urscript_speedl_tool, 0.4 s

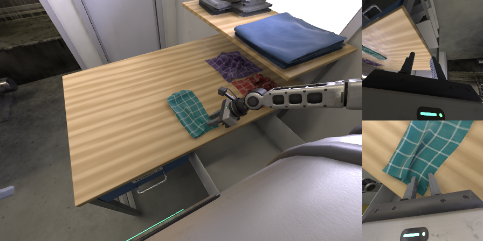R 129 529 379, -55 81 18, 30 0 95, 29. L -425 379 72, 7 82 57, -99 0 13, 40. Base. Head -26 54. Camera 1346, 0 81 58, 100 0 0

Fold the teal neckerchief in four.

speedl(in_tool([0.000, 0.000, 0.000, 0.01, -0.01, 0.01]), a=5) # right
rq_move(200) # right
speedl(in_tool([0.000, 0.000, 0.000, 0.00, 0.00, 0.00]), a=5) # left
rq_move(163) # left
set_base([0.000, 0.000, 0.000])
set_head([0.00, 0.00])
